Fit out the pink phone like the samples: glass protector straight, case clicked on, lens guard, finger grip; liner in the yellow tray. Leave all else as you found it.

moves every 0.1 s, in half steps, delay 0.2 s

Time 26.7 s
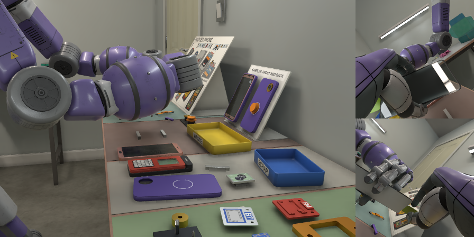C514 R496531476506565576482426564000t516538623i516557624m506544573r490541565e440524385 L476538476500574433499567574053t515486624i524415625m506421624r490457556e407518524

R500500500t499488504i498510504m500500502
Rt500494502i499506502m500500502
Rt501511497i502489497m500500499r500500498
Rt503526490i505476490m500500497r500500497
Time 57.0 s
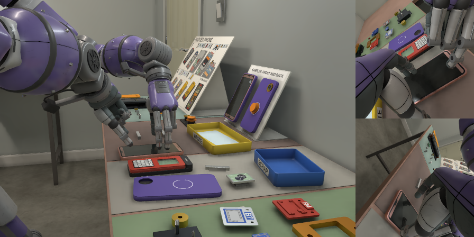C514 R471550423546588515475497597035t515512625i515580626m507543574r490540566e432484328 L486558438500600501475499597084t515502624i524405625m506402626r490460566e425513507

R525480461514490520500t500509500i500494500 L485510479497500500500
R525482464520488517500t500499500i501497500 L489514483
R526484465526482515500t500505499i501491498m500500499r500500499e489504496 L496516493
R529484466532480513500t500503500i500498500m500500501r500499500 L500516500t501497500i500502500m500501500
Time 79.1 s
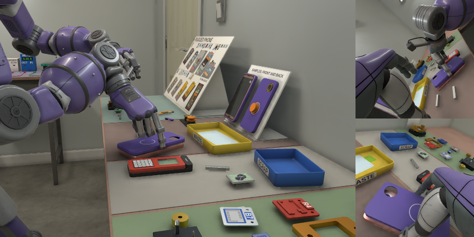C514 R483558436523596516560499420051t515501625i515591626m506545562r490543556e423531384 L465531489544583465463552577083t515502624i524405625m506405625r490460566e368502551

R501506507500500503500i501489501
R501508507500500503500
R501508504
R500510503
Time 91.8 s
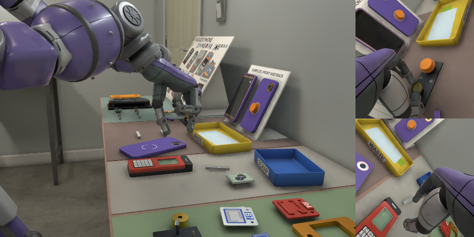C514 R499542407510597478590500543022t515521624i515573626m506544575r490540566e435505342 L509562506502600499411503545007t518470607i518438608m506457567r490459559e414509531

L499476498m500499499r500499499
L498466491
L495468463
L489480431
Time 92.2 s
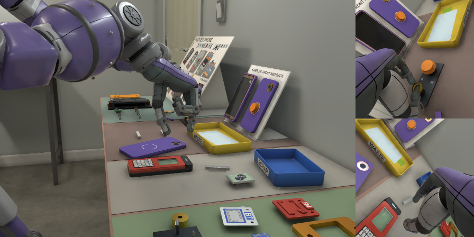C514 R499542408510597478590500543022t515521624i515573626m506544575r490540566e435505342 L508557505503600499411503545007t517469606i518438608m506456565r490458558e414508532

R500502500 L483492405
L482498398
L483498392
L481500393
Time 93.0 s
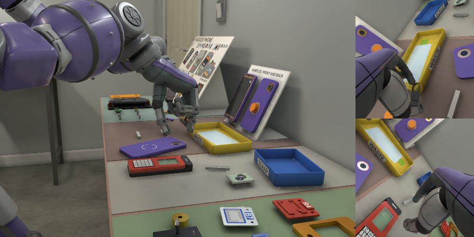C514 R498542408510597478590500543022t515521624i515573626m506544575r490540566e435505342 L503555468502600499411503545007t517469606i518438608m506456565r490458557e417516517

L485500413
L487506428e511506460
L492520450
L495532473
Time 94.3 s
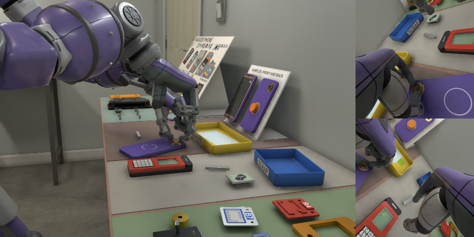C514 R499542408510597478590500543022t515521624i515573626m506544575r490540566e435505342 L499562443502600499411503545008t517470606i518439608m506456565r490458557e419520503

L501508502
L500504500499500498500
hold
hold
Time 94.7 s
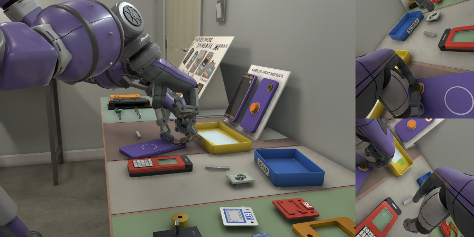C514 R499542408510597478590500543022t515521624i515573626m506544575r490540566e435505342 L499564443503600499411503545008t517470606i518439608m506456565r490458557e419520503

Lt500499499i500504498
Lt500499500i500501500
Lt500501500i500499500
Lt500502500i500498500
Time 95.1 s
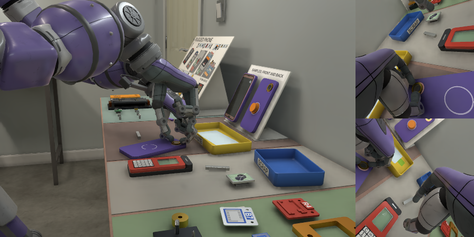C514 R499542408510597478590500543022t515521624i515573626m506544575r490540566e435505342 L499563443503600498411503545008t517470607i518439608m506456565r490458557e418520503

Lt500503501i500497500
Lt499505500i499494500m500501504r500501503
Lt500503500m500500506r500501505
Lm500501507r500502506
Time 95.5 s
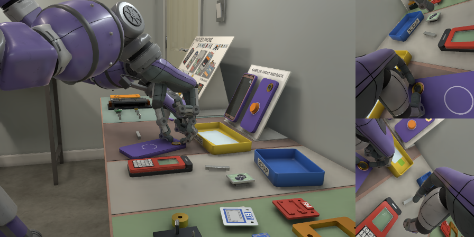C514 R499542408510597478590500543022t515521624i515573626m506544575r490540566e435505342 L499563443503600498411503545012t517473607i518435608m506456565r490458558e418520503

Lm500500505r500501505
Lm500500504
L500496500r500500502
L500492500
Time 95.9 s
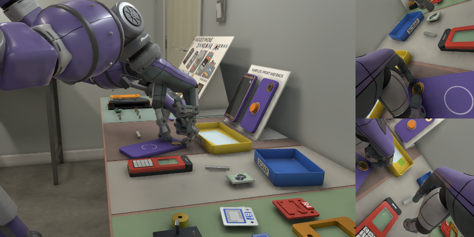C514 R499542408510597478590500543022t515521624i515573626m506544575r490540566e435505342 L499563443503600498411503545015t517475607i517432608m506457573r490460565e418520503

L500492500
hold
hold
hold
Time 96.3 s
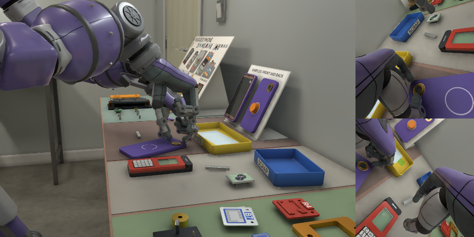C514 R499542408510597478590500543022t515521624i515573626m506544575r490540566e435505342 L499562443503600498411503545016t517475607i517432608m506456574r490460566e419520503

Lt500495500i500505500
hold
Li501505500
Lt500498500i501506500
hold
Lt500498500
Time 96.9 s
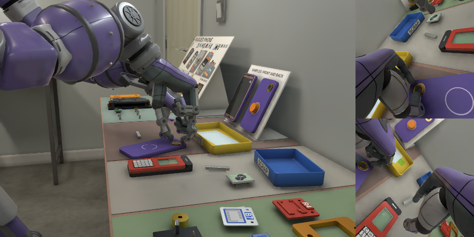C514 R499542408510597478590500543022t515521624i515573626m506544575r490540566e435505342 L499562443503600498411503545008t517470607i518437608m506456574r490460566e419520503

Lt500497500
Lt500497500
Lt500500499i500502499
Lt500500499i500500499
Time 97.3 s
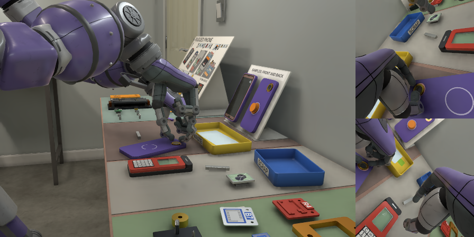C514 R499542408510597478590500543022t515521624i515573626m506544575r490540566e435505342 L499562443503600498411503545003t517467607i518441608m506456574r490460566e419520503

L500502500t500499500
L500504500i500499500
L499508498
L499508498
L499508498
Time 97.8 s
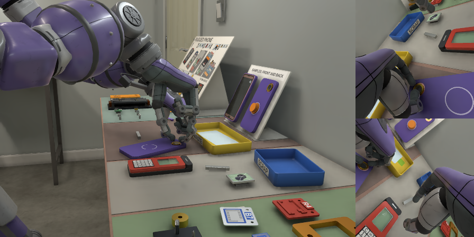C514 R499542408510597478590500543022t515521624i515573626m506544575r490540566e435505342 L499563443503600498411503545002t517466607i519441607m506456574r490460566e418520503

L499508498
L499510498
hold
hold
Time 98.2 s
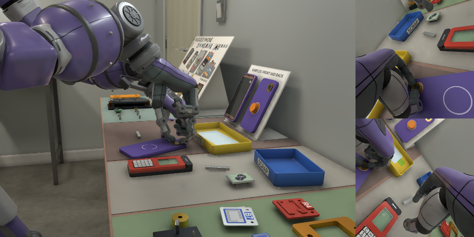C514 R498542408510597478590500543022t515521624i515573626m506544575r490540566e435505342 L499564443503600498411504545002t517465606i519441607m506456574r490460566e418520503

L498502501t501500501i499500501
R503500503500498500500 L498492501t501501501i499499501
R503500519499494498500 L498478504t501508508i498493508
R502502537499488496500 L496464508500502500500t501520515i497478516
R503506563496478493500 L483458533500506497500t499530516i496470515
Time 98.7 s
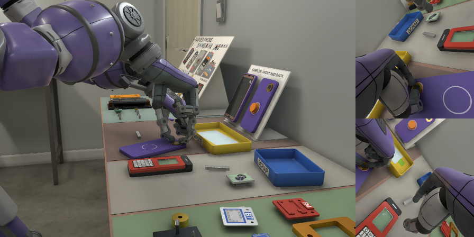C514 R499542409511597478590500544022t515521624i515573626m506544575r490540566e436506343 L499562443503600498411503545005t518467608i518439610m506456574r490460566e418520503

R504510583494472490500 L466460559501510492500t500525510i499473508
R507510596493468488500e533524558 L453464578501514489500t498518504i500484502
R508510603493464488500 L450464586503516487500t498509501
R508510603493464488500 L449464589503518487500
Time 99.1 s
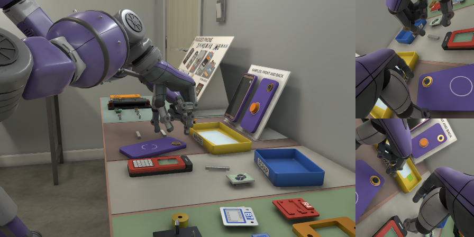C514 R500544425521595477580497560022t515521624i515573626m506544575r490540566e440511353 L492554454508600499414508550052t517498624i515406625m506456574r490460566e412520516

R506510604494464490500 L448466590503518487500
R506510607494462490500 L448464590500518487500
R506510607493462488500 L448466590501516489500e429444596
R506512604493464488500 L451468588501516489500
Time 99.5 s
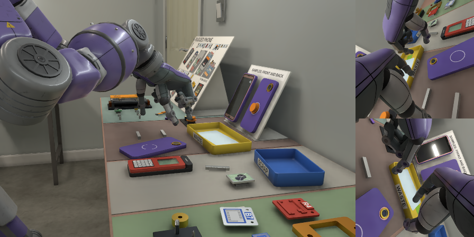C514 R502546447535592480561495579022t515521624i515573626m506544575r490540566e447514367 L482546472518598499422515561057t515502625i515404625m506456574r490460566e399514535

R508512603493464488500 L454468582501514489500
R507510599494464490500 L460474570501514492500
R506508594494466490500 L466476562501512492500
R506508586495470491500 L470480554501510492500
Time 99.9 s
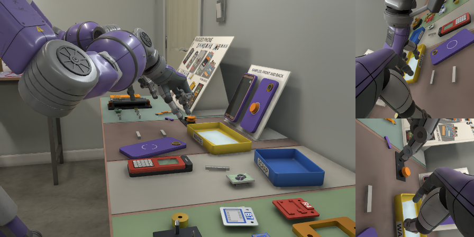C514 R504548469547587485537496593022t515521624i515573626m506544575r490540566e452515382 L472539489526597497431521569057t515502625i515404625m506456574r490460566e384500551

R506508573496474493500 L475482545501508494500
R504506561498478494500 L483486533502506496500
R504506551498482494500e515484534 L488492523500504497500
R502504540499486496500e512486527 L492496512
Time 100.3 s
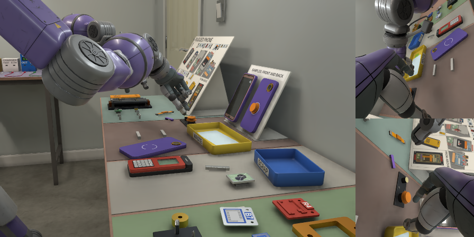C514 R505550485554583492519498598022t515521624i515573626m506544575r490540566e456512394 L467535499531595497436523573057t515502625i515404625m506456574r490460566e376489558

R503502526499490496500
R500502513499494498500
hold
R500500500
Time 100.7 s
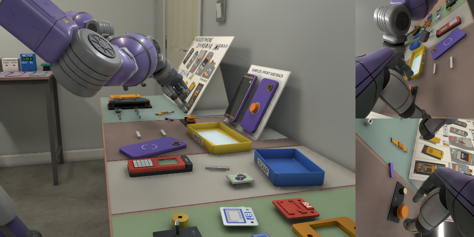C514 R506550492557582495511499599022t515521624i515573626m506544575r490540566e457510398 L466535500531595496437524574057t515502625i515404625m506456574r490460566e374487559

hold
R503502500
R508510501
R515518503
R519524505
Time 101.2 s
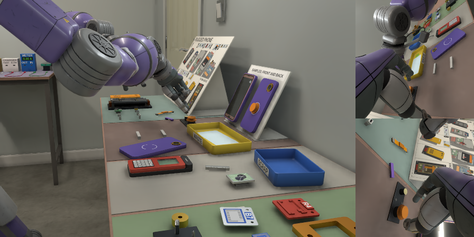C514 R506551492557582495511499599022t515521624i515573626m506544575r490540566e457510399 L466535500531595496437524574057t515502625i515404625m506456574r490460566e374487559

R519526505
R513526503
R504520502
R500512500
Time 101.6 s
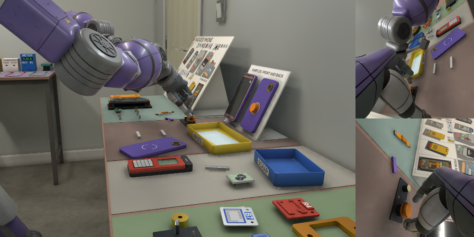C514 R510556493557582495511499599022t515521624i515573626m506544575r490540566e457510401 L466535500531595496437524574057t515502625i515404625m506456574r490460566e374487559

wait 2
Rt500502500i500496499
Ri500497499
Rt500506499i500493498m500500498r500500498
Rt500503500i500498500m500500499r499500500
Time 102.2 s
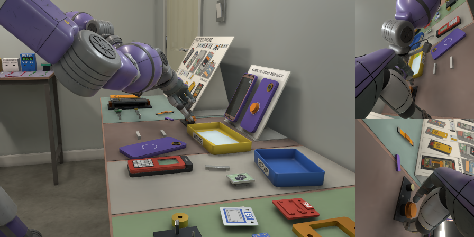C514 R510558493557582495511499599020t515522624i516571625m506544575r490540566e457511401 L466535500531595496437524574057t515502625i515404625m506456574r490460566e374487559

Rt500502500i500499500r500500499
Rt500499501i500502501m500500501r500500501
Rt500501500i500499500
Rt500506499i500495499m500500499r500500499
Rt500503500i500497500m500500501r500500501
Rt500499501i500493501
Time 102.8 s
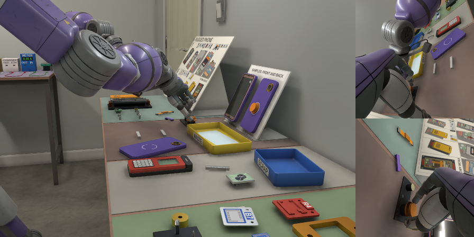C514 R510558492557582495511499599015t515525624i516568625m506543574r490540566e457511401 L466535500531595496437524574057t515502625i515404625m506456574r490460566e374487559

Rt500502500i500499500m500500501r500500501
Rt500507498i500496498m500500498r500500498
Rm500500497r500500497
Rt501509498i501494498m500500497r500500497
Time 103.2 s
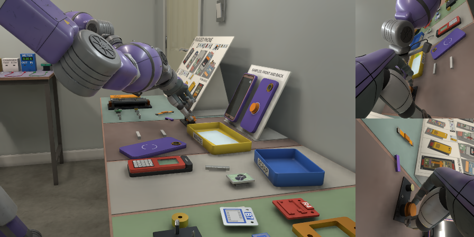C514 R510558493557582495511499599013t515526625i515566626m507543574r490540566e457511401 L466535500531595496437524574057t515502625i515404625m506456574r490460566e374487559

Rt501509499i501492499m500500497r500500497
Rm500500497r500500497
Rt500505499i500495499m500500497r500500497
Rm500500497
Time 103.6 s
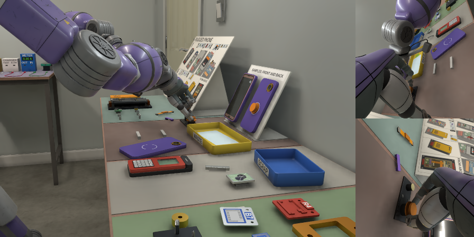C514 R510558492557582495511499599011t515528624i515565625m507543570r490540562e457511401 L466535500531595496437524574057t515502625i515404625m506456574r490460566e374487559

Rr500501498
R501500502t501506499i501496499
R501496502
R500490500
R500476500
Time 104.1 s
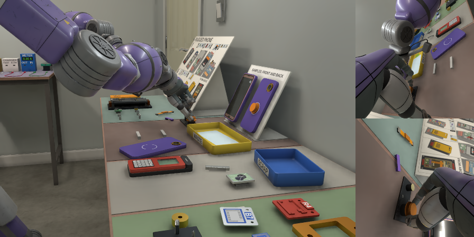C514 R510558493557582495511499599011t515528624i515565625m507543567r490541559e457511401 L466535500531595496437524574057t515502625i515404625m506456574r490460566e374487559

R496466493
R483470467
R469482438
R456492417i501494499
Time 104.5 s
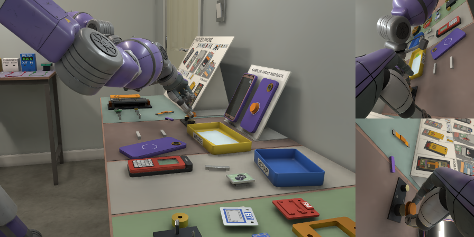C514 R509552492557582495510499599011t515529624i515566625m507543567r490541559e458510397 L466535500531595496437524574057t515502625i515404625m506456574r490460566e374487559

R452496405t500507499i501493499m500501499 L500500500
R450500403t500508498i501492498m500501498r500501499
R449500402t500509498i501491498m500501498r500501498
R450500403t500510497i501490497m500501498r500501498
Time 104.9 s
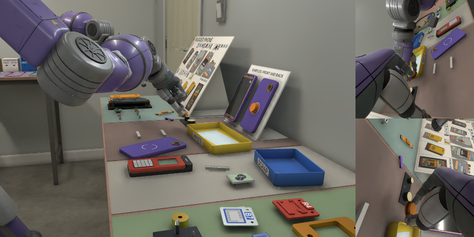C514 R500550474557582495510498599011t515529625i516566625m507544566r490541559e453512377 L466535500531595496437524574057t515502625i515404625m506456574r490460566e374487559

R452500405t501511497i501489497m500500498r500501498e466480400
R452502408m500500498
R453502412
R460502421
